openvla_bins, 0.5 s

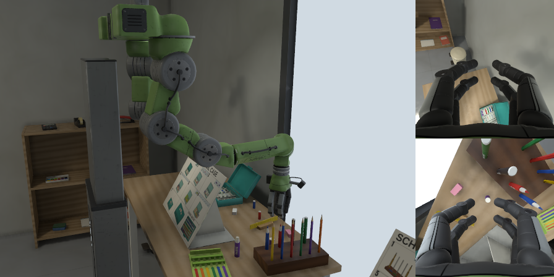R 266 272 1367, 0 97 23, -50 20 -84, 33, tips 18 -25 147, 18 25 147, -18 25 147, -18 -25 146. L -128 -310 1954, 16 48 86, 97 -24 -5, 25, tips 18 21 147, 18 -20 147, -18 -20 147, -18 20 147. Base. Camera 1489, 0 -97 -24

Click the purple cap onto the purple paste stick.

102 173 146 129 142 131 64 128 129 128 128 127 128 128 128 128 128 128 128 128 128 128 128 128 128 51 128 128 128 128 128 128 128 128 128 128 128 128 128 128 128
